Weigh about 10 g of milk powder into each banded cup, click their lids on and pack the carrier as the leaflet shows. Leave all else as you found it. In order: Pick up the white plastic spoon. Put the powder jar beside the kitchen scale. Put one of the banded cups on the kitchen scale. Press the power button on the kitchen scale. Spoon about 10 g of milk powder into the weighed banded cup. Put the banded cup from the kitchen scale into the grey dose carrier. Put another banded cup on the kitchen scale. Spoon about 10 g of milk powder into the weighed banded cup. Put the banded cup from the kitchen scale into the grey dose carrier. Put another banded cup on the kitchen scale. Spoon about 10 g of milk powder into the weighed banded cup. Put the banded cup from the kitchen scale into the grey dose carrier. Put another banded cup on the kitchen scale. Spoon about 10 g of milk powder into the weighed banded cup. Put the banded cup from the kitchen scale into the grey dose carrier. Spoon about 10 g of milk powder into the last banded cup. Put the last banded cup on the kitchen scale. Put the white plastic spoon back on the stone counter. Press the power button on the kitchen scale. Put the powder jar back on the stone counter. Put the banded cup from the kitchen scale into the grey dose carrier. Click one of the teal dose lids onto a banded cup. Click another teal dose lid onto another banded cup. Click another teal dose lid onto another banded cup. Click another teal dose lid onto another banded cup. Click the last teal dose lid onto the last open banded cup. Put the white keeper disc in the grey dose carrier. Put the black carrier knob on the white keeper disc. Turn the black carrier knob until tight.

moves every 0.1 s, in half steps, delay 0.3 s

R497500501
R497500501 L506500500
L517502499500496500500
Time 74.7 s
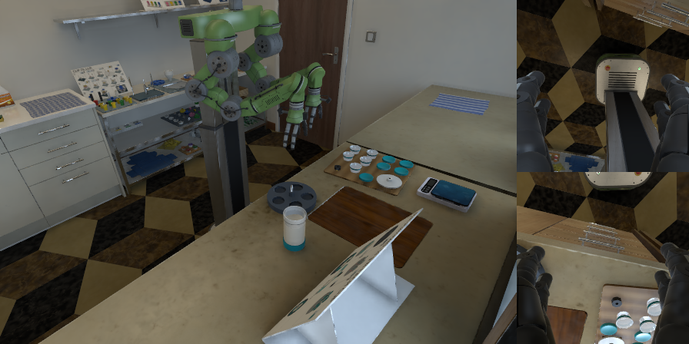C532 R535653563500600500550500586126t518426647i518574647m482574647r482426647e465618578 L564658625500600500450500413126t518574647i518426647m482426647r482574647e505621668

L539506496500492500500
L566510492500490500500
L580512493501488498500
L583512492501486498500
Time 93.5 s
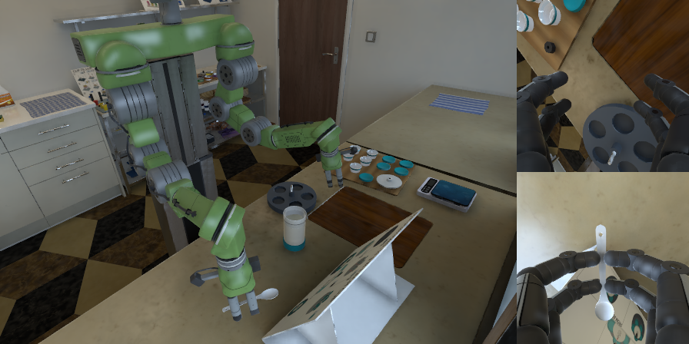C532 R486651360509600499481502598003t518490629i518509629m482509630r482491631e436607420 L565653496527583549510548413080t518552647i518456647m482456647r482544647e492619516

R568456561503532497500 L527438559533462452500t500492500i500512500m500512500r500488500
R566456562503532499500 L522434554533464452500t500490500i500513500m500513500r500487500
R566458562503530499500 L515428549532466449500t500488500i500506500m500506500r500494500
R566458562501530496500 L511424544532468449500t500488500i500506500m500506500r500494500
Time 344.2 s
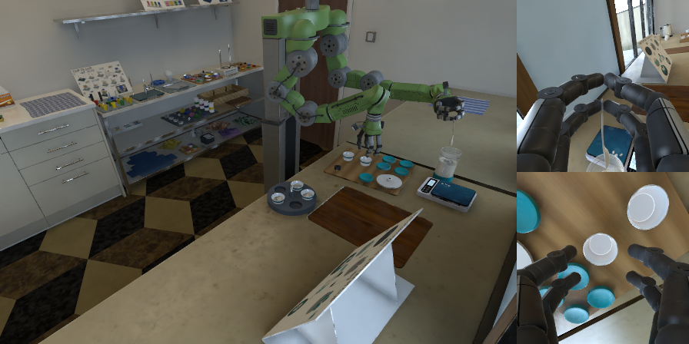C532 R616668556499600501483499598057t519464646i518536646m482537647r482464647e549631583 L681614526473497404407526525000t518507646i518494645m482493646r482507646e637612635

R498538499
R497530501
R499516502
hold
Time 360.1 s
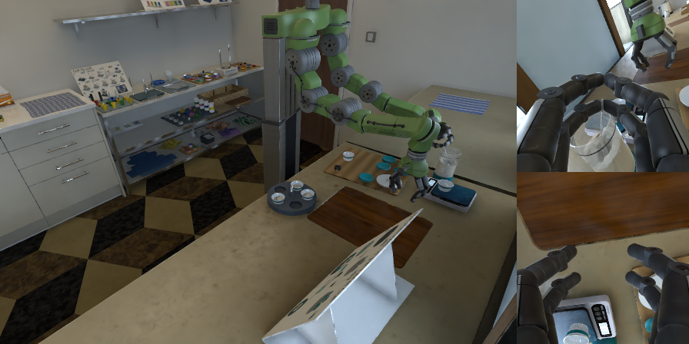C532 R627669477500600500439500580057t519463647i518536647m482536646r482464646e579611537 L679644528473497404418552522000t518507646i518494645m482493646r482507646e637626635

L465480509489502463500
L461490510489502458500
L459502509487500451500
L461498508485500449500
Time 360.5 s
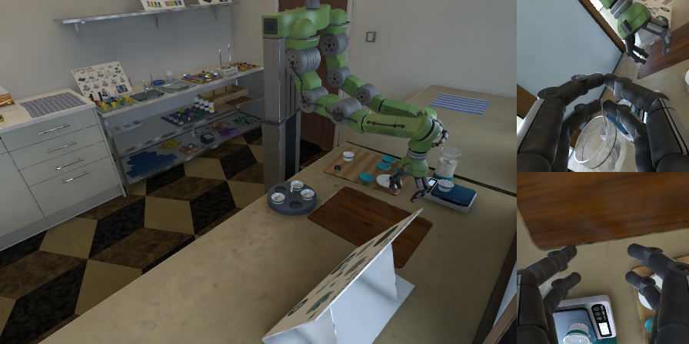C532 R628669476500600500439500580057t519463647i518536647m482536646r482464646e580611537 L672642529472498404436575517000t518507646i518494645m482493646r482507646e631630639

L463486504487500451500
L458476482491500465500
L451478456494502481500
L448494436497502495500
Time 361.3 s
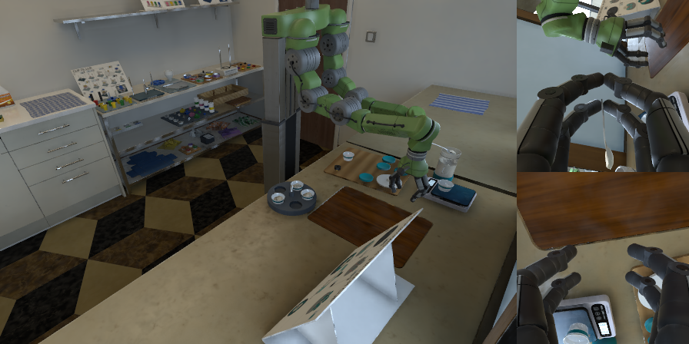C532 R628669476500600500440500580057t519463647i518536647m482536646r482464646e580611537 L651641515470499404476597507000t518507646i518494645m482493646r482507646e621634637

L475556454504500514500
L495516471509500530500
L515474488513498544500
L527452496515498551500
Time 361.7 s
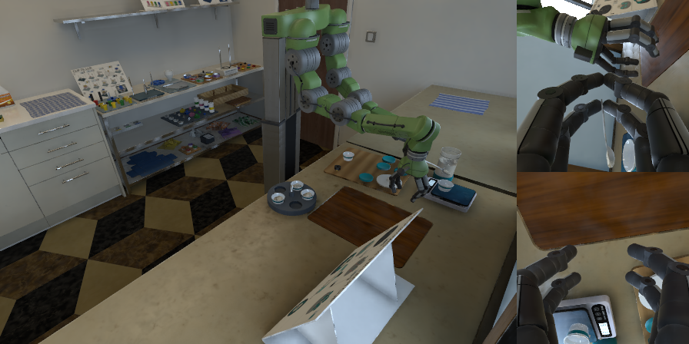C532 R628669476500600500439500580057t519463647i518536647m482536646r482464646e580611537 L646654503470498404466594509000t518507646i518494645m482493646r482508646e623632626

L530452497516500554500
L535452495514500553500
L542456493514500553500
L547460491513500555500e536460474
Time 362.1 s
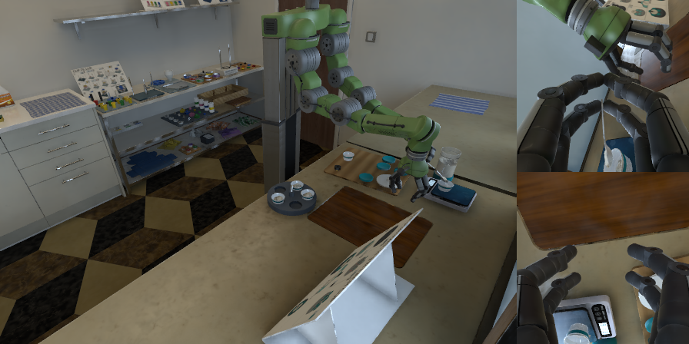C532 R627669477500600500439500580057t519463647i518536647m482536646r482464646e580611537 L651646501472498404437576517000t518507646i518494645m482493646r482507646e626626623

L547468491514500553500e536462474
L540476492511500542500e533464477
L530480497509500530500e527468482
L518478508505500516500e514482496
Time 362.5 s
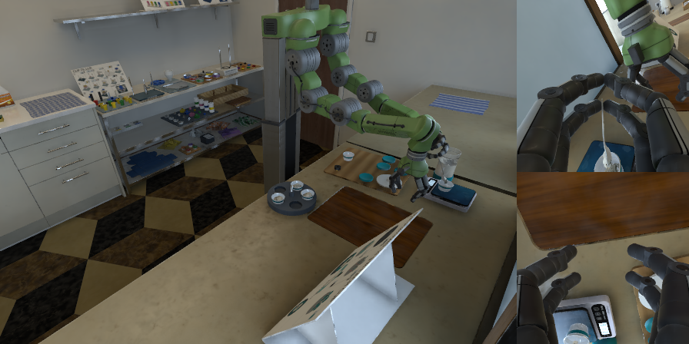C532 R628669476500600500440500580057t519463647i518536647m482536646r482464646e580612537 L661638499472497404413543524000t518507646i518494645m482493646r482507646e633618618

L512468521e502496513
L515446539499500502500
L522426554499500502500
L534422564
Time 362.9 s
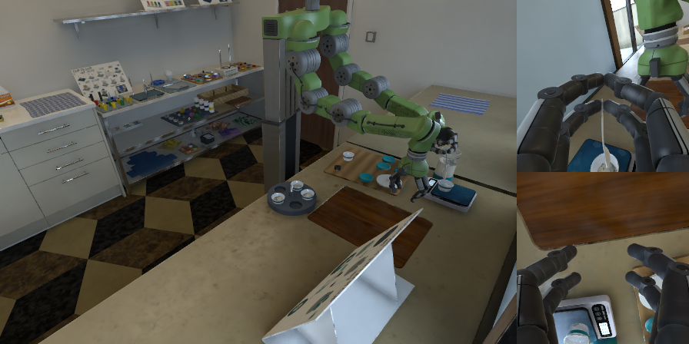C532 R628669476500600500439500580057t519463647i518536647m482536646r482464646e580612537 L666632500473497404408528526000t518507646i518494645m482493646r482507646e636614618

L540430570501500503500
L546448577
L545468580499502502500
L533486566
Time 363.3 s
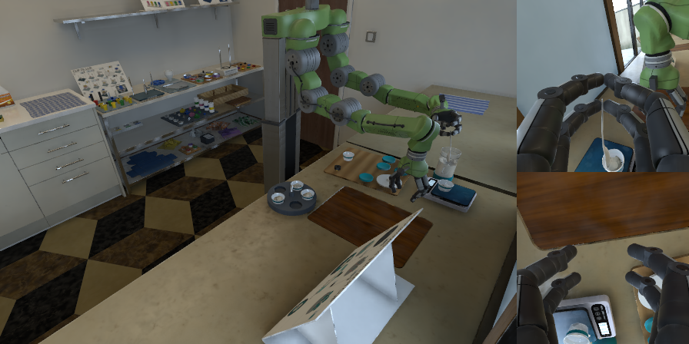C532 R627669477500600500439500580057t519463647i518536647m482536646r482464646e580611537 L673618512473498404407527525000t518507646i518494645m482493646r482507646e635613627

L519496544
L509500524500500500500
hold
hold
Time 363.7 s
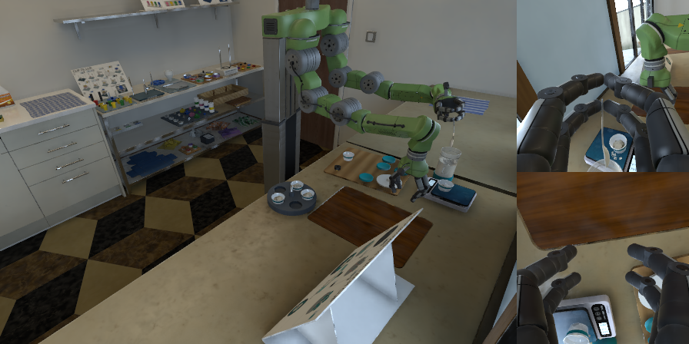C532 R628669477500600500439500580057t519463647i518536647m482536646r482464646e580611537 L681614525473497404407526526000t518507646i518494645m482493646r482507646e637613634

hold
hold
hold
R499488504
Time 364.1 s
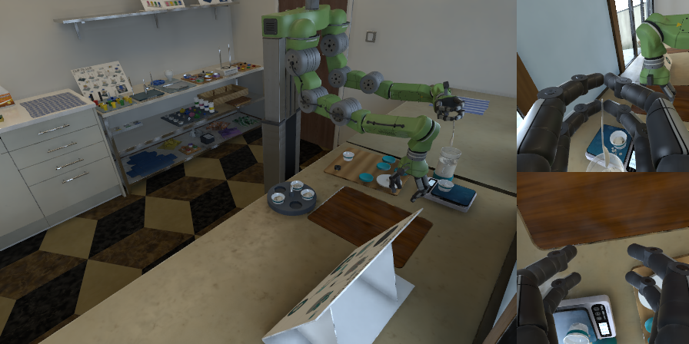C532 R628669476500600500440500580057t519463647i518536647m482536646r482464646e580611537 L681614526473498404407526525000t518507646i518494645m482493646r482507646e637613635

R497478503 L497496501498500499500
R497464503
R499456504
R499460502
R499474502
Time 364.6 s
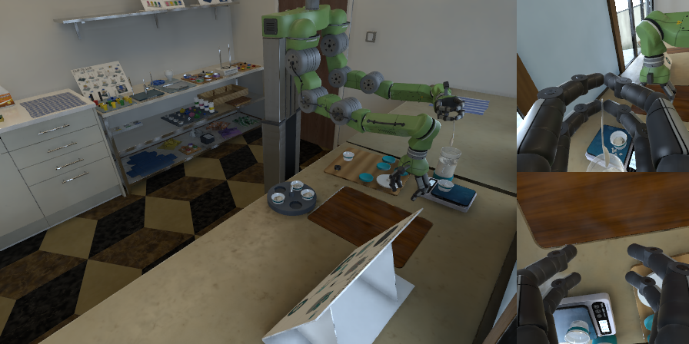C532 R627666477500600500440500580057t519463647i518536647m482536646r482464646e579610537 L681614526473497404407526525000t518507646i518494645m482493646r482507646e637613635

R499486504 L499500504
hold
hold
hold
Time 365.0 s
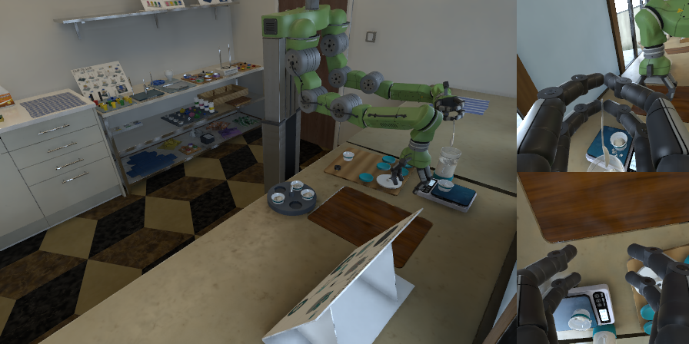C532 R627659476500600500440500580057t519463647i518536647m482536646r482464646e580607537 L681614526473497404407526525000t518507646i518494645m482493646r482507646e637613635

hold
hold
R501498503
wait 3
L499514504
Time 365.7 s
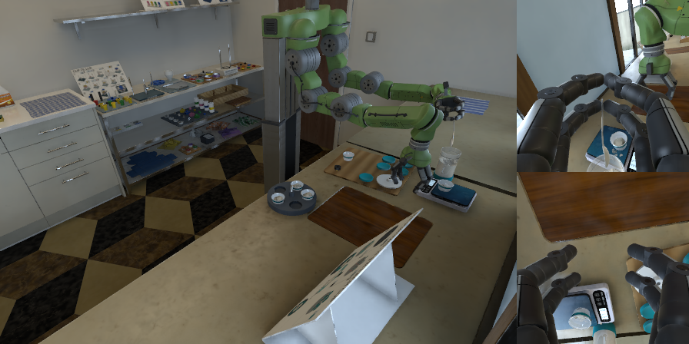C532 R628659476500600500439500580057t519463647i518536647m482536646r482464646e580606537 L681614526473497404407526525000t518507646i518494645m482493646r482507646e637613635

L496532505501500503500
L496554505
L499568504501500503500
L499576504
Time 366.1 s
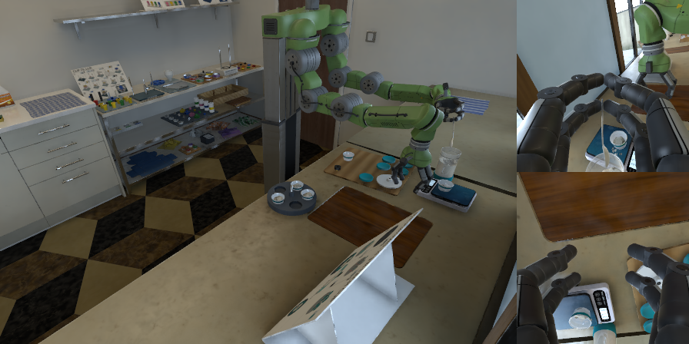C532 R628659476500600500439500580057t519463647i518536647m482536646r482464646e580607537 L681619526473497404407525525000t518507646i518494645m482493646r482507646e637614635

L499576504499500502500
L497572503498500499500
Re503496497 L496562505498500493500e509528492
L494540504496500480500
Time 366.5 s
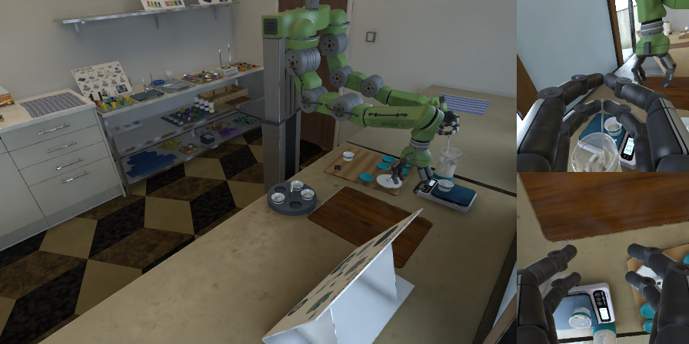C532 R628659476500600500439500580057t519463647i518536647m482536646r482464646e580607537 L681634526473497404406523526000t518507646i518494645m482493646r482507646e638619634

L494518504494500468500
L487508506490500461500
L482510509489500458500
L478510508489500458500
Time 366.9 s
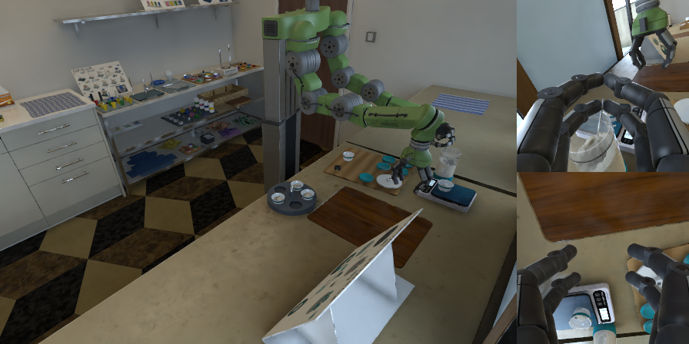C532 R628659476500600500439500580057t519463647i518536647m482536646r482464646e580606537 L680643526472497404410537525000t518507646i518494645m482493646r482507646e639623633

L476504509489500458500
L473494510489500463500
L469482511489500465500
L462484513489500458500
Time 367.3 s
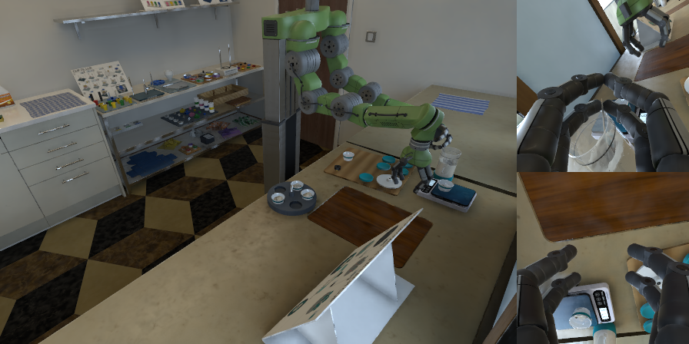C532 R628659476500600500440500580057t519463647i518536647m482536646r482464646e580606537 L676645527472498404427565520000t518507646i518494645m482493646r482507646e635628635

L460494514489500452500
L460492512487500451500
L461484508486502453500
L459476491489502465500
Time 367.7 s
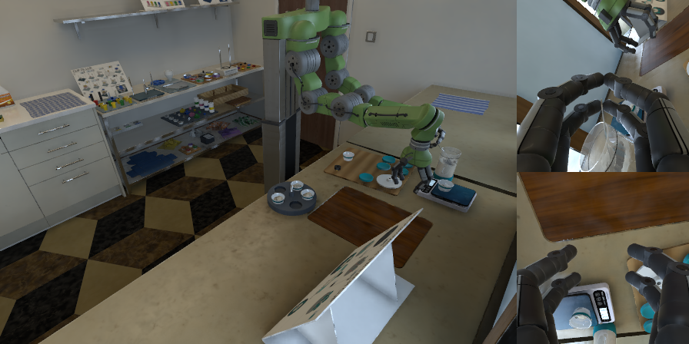C532 R628659476500600500439500580057t519463647i518536647m482536646r482464646e580606537 L668643529472499404451586514000t518507646i518494645m482493646r482507646e628633640

L454474468493500477500
L447488444497500491500
L444508427499500502500
L451534425500500506500
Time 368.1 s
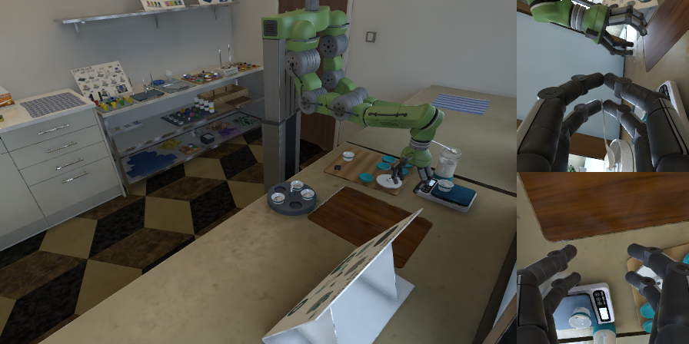C532 R628659477500600500440500580057t519463647i518536647m482536646r482464646e580606537 L660639527471499404476597507000t518507646i518494645m482493646r482507646e622635641

L460558432502500507500
L467570441504500508500
L474560451504500512500
L493520470508500528500
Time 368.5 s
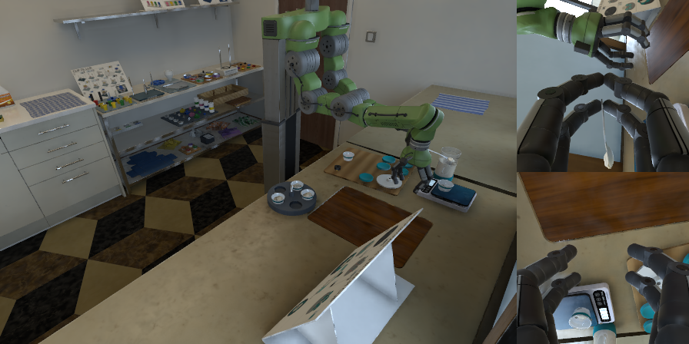C532 R628659476500600500440500580057t519463647i518536647m482536646r482464646e580606537 L649646510471499404474596507000t518507646i518494645m482493646r482507646e622634632

L513476487513498544500
L525454496515498551500
L528452497516500554500
L536452493513500555500
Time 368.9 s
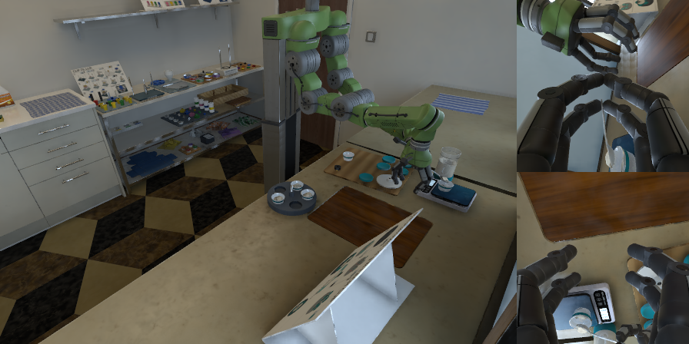C532 R628659476500600500439500580057t519463647i518536647m482536646r482464646e580606537 L647651502471498404455589512000t518507646i518494645m482493646r482507646e624630624

L543456491513500555500
L547460491516500554500
L548466489515500551500
L540474492511500544500
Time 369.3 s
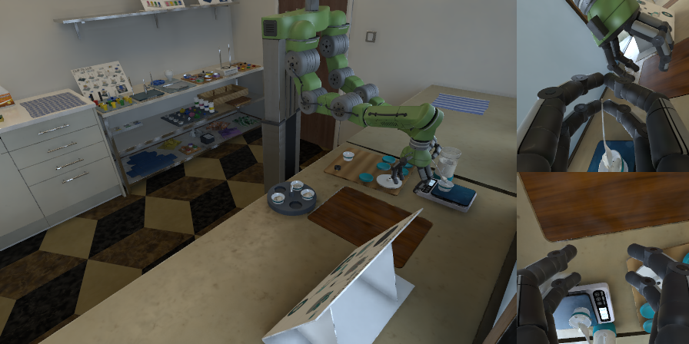C532 R628659477500600500439500580057t519463647i518536647m482536646r482464646e580606537 L655641500472497404424561521000t518507646i518494645m482493646r482507646e629622621

L530480497508500532500
L520478509505498516500
L514466522503498505500
L515446539501500503500
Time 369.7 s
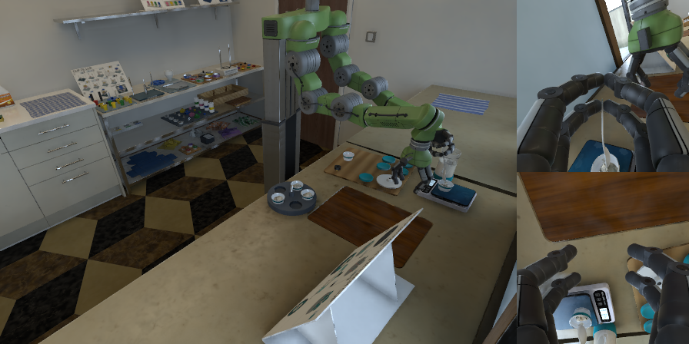C532 R628659476500600500440500580057t519463647i518536647m482536646r482464646e580606537 L664636498472497404409531526000t518507646i518494645m482493646r482507646e636613616

L522426554
L534422564499500502500
L540428570
L544448578499502502500
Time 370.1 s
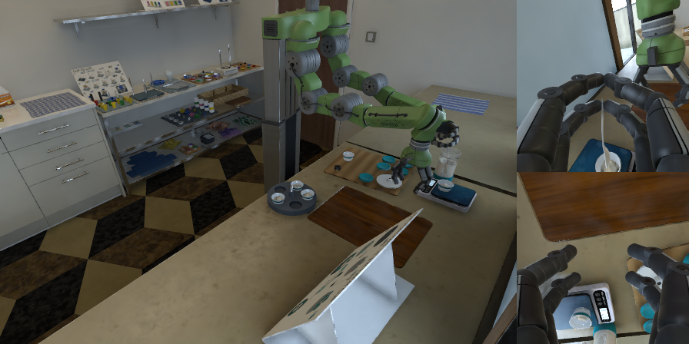C532 R628659476500600500439500580057t519463647i518536647m482536646r482464646e580606537 L668625505473497404407528525000t518507646i518494645m482493646r482507646e635610622

L545470580499502502500
L535486565
L521494545
L507498523
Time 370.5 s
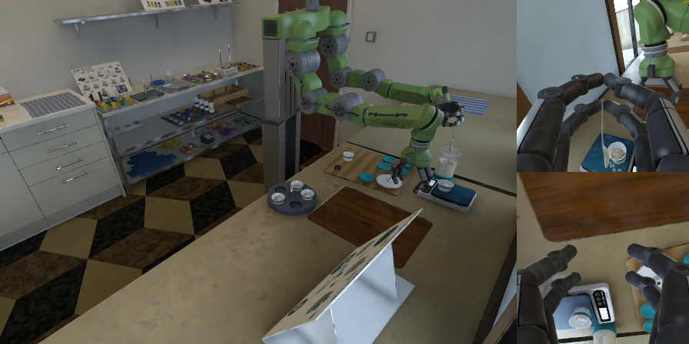C532 R628659476500600500439500580057t519463647i518536647m482536646r482464646e580606537 L678614520473497404407526525000t518507646i518494645m482493646r482507646e637608632

L501498509500500500500
L497500503
hold
hold
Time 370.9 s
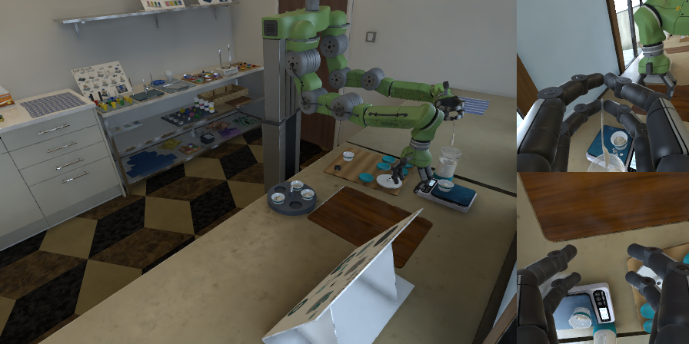C532 R628659476500600500440500580057t519463647i518536647m482536646r482464646e580606537 L681614526473497404407526525000t518507646i518494645m482493646r482507646e637609635

Re503496497 L498512499501500503500e506510494
L497530495501500504500
L497552495
L499566497499500502500
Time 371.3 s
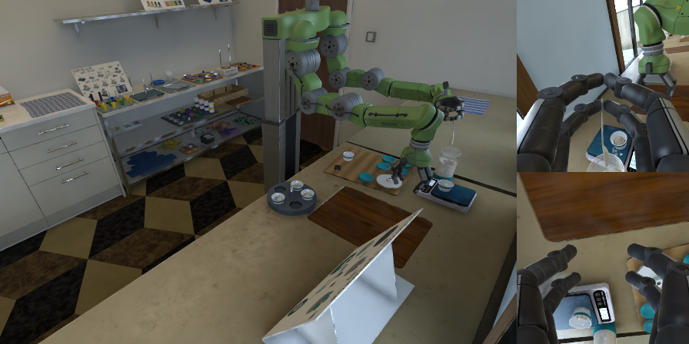C532 R628659476500600500439500580057t519463647i518536647m482536646r482464646e580606537 L681615526473498404407525526000t518507646i518494645m482493646r482507646e637610634

L497576501501500503500
L497576501
L497574503
L497566503497500495500
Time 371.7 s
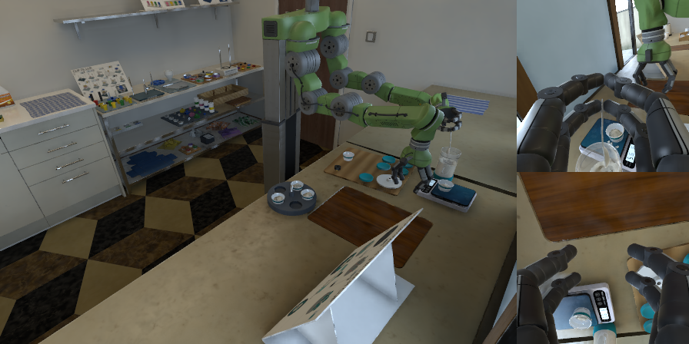C532 R628659476500600500440500580057t519463647i518536647m482536646r482464646e580606537 L681629524473497404406523526000t518507646i518494645m482493646r482507646e639614633

L492544504494500479500
L488520504492498466500
L485510508491498459500
L480508508489500458500
